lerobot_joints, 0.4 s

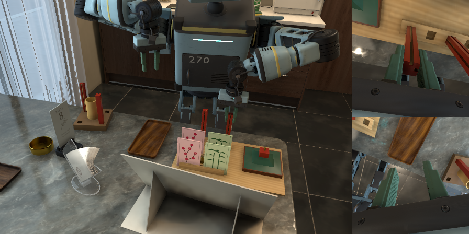R joints 153 54 -104 123 118 -93 38, 378 -235 353, -1 0 -100, 48 -88 0, 38. L joints 129 27 -113 121 92 -70 82, 390 92 154, 1 0 -100, -15 -99 0, 20. Torso joints 421. Base. Camera 1401 -50 783, -84 -7 -53, -10 100 3
{"right_j1.pos": 152.8, "right_j2.pos": 54.4, "right_j3.pos": -103.6, "right_j4.pos": 123.3, "right_j5.pos": 117.7, "right_j6.pos": -93.2, "right_j7.pos": 38.4, "right_grip.pos": 34, "left_j1.pos": 129.1, "left_j2.pos": 27.4, "left_j3.pos": -113.0, "left_j4.pos": 120.9, "left_j5.pos": 92.1, "left_j6.pos": -69.8, "left_j7.pos": 82.3, "left_grip.pos": 18, "t1.pos": 421.2, "forward.pos": 0.0, "left.pos": 0.0, "turn_left.pos": 0.0}

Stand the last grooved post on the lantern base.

{"right_j1.pos": 151.1, "right_j2.pos": 50.7, "right_j3.pos": -104.0, "right_j4.pos": 124.6, "right_j5.pos": 116.8, "right_j6.pos": -89.7, "right_j7.pos": 46.5, "right_grip.pos": 34, "left_j1.pos": 131.6, "left_j2.pos": 28.9, "left_j3.pos": -110.7, "left_j4.pos": 121.9, "left_j5.pos": 95.5, "left_j6.pos": -72.0, "left_j7.pos": 80.6, "left_grip.pos": 0, "t1.pos": 421.2, "forward.pos": 0.2, "left.pos": -0.2, "turn_left.pos": 0.0}
